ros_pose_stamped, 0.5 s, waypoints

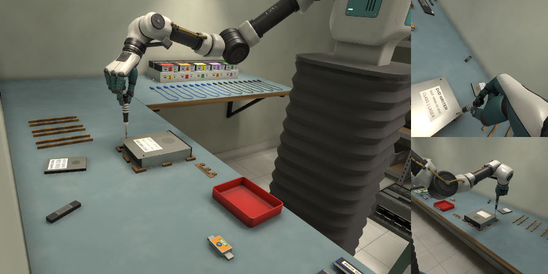R 559 -418 961, 5 6 -100, 92 39 6, 3, tips 18 34 124, 16 61 125, 6 43 66, -9 41 59, -20 38 55. Base. Camera 978 338 1226, -66 -64 -40, -72 68 9
pose: {position: {x: 0.5589, y: -0.4184, z: 0.9608}, orientation: {x: 0.550, y: 0.835, z: 0.036, w: 0.004}}
gripper: {position: 0.0031}
thumb: {thumb_x: 0.0176, thumb_y: 0.0341, thumb_z: 0.1242}
index: {index_x: 0.0160, index_y: 0.0611, index_z: 0.1255}
middle: {middle_x: 0.0065, middle_y: 0.0434, middle_z: 0.0664}
ring: {ring_x: -0.0095, ring_y: 0.0407, ring_z: 0.0593}
little: {little_x: -0.0202, little_y: 0.0379, little_z: 0.0545}
base: {forward: 0.0000, left: 0.0000, turn_left: 0.000}

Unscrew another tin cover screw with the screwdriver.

pose: {position: {x: 0.5620, y: -0.4163, z: 0.9616}, orientation: {x: 0.334, y: 0.942, z: 0.038, w: -0.007}}
gripper: {position: 0.0000}
thumb: {thumb_x: 0.0185, thumb_y: 0.0468, thumb_z: 0.1205}
index: {index_x: 0.0178, index_y: 0.0487, index_z: 0.1214}
middle: {middle_x: 0.0064, middle_y: 0.0434, middle_z: 0.0663}
ring: {ring_x: -0.0096, ring_y: 0.0408, ring_z: 0.0591}
little: {little_x: -0.0199, little_y: 0.0385, little_z: 0.0545}
base: {forward: 0.0000, left: -0.0002, turn_left: 0.000}
